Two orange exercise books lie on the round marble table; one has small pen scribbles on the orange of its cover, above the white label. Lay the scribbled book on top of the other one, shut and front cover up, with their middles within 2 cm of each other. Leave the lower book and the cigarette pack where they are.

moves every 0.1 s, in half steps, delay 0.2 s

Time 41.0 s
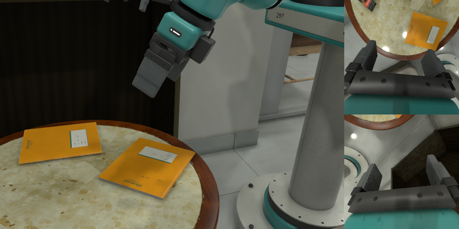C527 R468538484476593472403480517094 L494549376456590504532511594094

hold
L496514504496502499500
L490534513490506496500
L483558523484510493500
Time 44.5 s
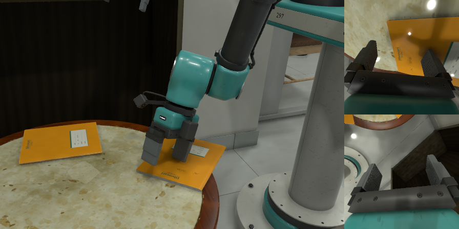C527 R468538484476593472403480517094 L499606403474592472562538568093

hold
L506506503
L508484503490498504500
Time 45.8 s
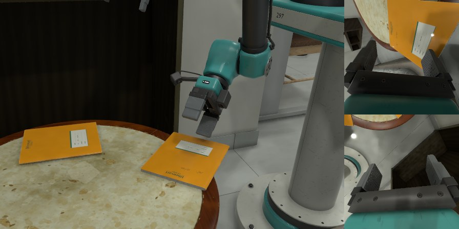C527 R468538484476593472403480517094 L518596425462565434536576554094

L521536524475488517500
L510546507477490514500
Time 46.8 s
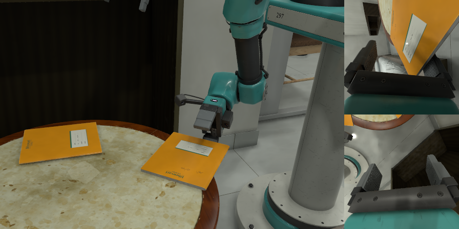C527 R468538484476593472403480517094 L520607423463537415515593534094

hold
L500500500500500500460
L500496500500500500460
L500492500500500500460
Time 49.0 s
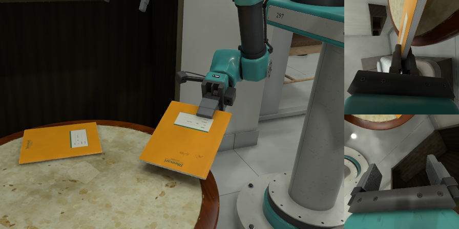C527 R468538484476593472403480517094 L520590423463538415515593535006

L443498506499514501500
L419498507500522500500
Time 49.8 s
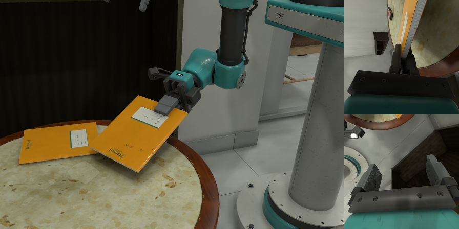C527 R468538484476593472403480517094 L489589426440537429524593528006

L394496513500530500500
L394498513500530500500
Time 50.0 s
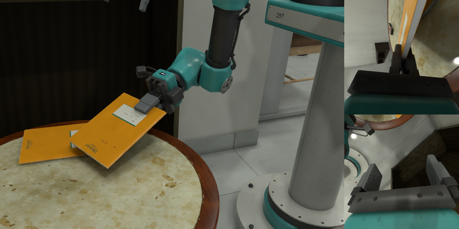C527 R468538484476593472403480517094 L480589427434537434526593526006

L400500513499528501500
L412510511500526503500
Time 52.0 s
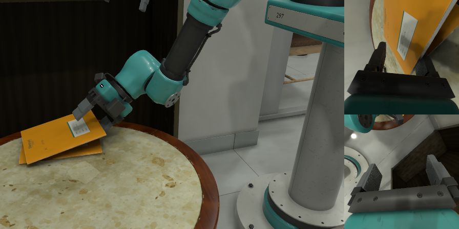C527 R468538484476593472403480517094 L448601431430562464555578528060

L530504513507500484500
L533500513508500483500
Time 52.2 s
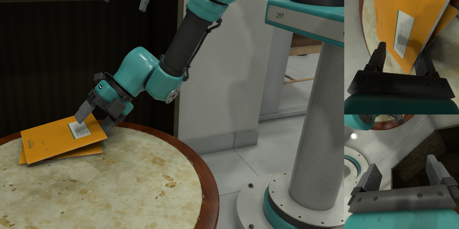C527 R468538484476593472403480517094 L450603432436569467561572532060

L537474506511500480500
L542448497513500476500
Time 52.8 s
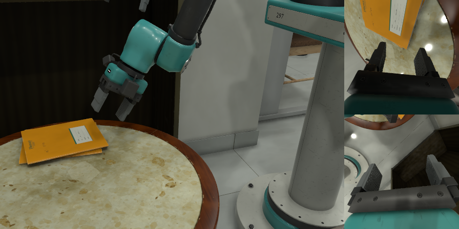C527 R468538484476593472403480517094 L463591433454586477576552539060

L516476496504498490500
hold
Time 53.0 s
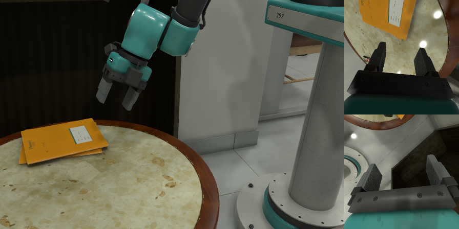C527 R468538484476593472403480517094 L467585432461590481580544541060

L500500500500500497500
hold
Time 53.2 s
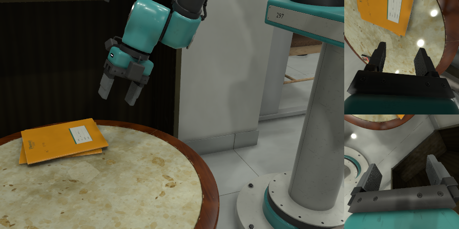C527 R468538484476593472403480517094 L468583432463591482581541542060

hold
hold
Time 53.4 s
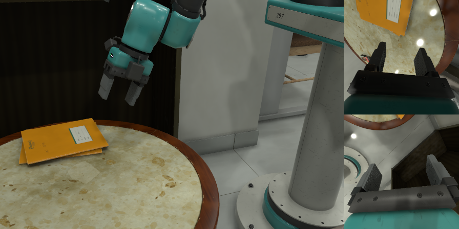C527 R468538484476593472403480517094 L468583431464591482581541542060

hold
hold
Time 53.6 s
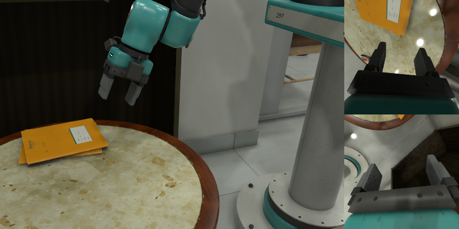C527 R468538484476593472403480517094 L468583431464591482581541542060

hold
hold
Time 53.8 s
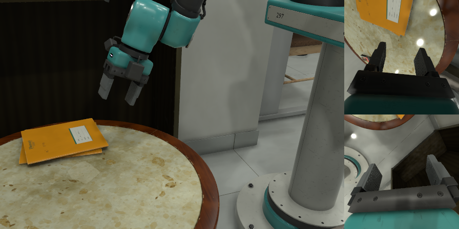C527 R468538484476593472403480517094 L468583431464591482581541542060

hold
hold
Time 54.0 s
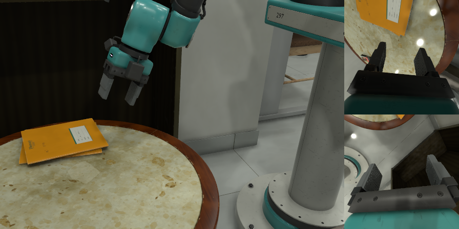C527 R468538484476593472403480517094 L468583431464591482581541542060

hold
hold
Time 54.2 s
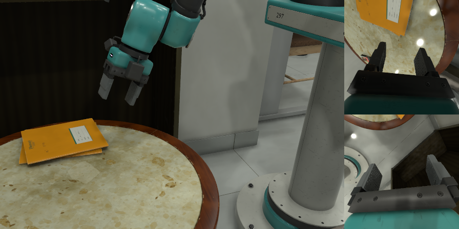C527 R468538484476593472403480517094 L468583431464591482581541542060

done
